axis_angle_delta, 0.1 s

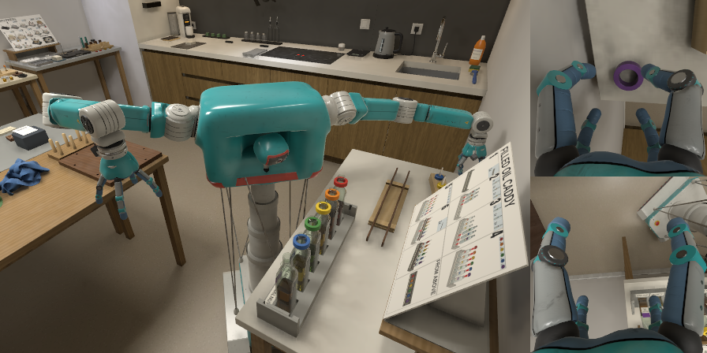R 331 -393 1140, 0 0 -100, 0 100 0, 126, tips 0 -73 123, 72 0 123, 0 72 123, -72 0 123. L 73 862 897, 9 9 -99, 8 -99 -9, 72, tips 0 42 123, 42 0 123, 0 -43 124, -42 0 123. Base. Camera 1009 -146 1627, -81 13 -57, 16 99 -2

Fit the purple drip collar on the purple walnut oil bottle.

right position: 0.0 0.0 0.0; index: 0.0 0.0 0.0; ring: 0.0 0.0 0.0
left position: 0.0 -0.2 -0.1; rotation: 0.57 0.30 0.76 0.1; gripper: 7.1; thumb: 0.0 -0.2 0.0; index: -0.2 0.0 0.0; middle: 0.0 0.2 0.0; ring: 0.2 0.0 0.0
base: 0.0 0.0 0.0
